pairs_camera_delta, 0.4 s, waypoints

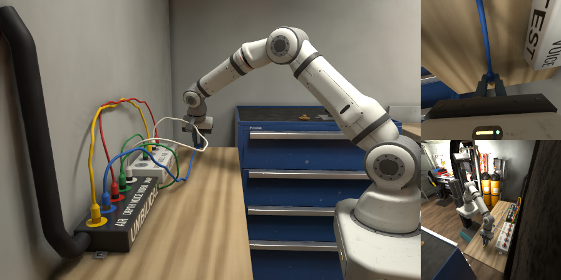R -44 16 1276, 4 77 63, -98 -8 15, 15. Camera 379, 0 -97 -25

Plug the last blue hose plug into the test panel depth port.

position x=-21 y=-49 z=-91 rotation rx=-19.1 ry=+7.9 rz=+17.3 grip=-15
